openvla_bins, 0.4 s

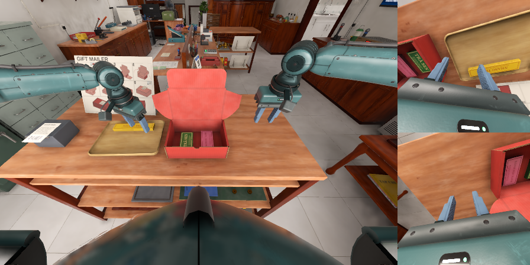R 234 -50 478, -1 59 80, -100 -1 0, 40. L -237 -25 525, 5 63 77, -89 -31 32, 68. Base. Head 0 46. Camera 480, 0 -70 -71

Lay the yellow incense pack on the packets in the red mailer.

128 128 128 128 128 128 93 104 118 145 127 166 167 158 128 128 128 128 128
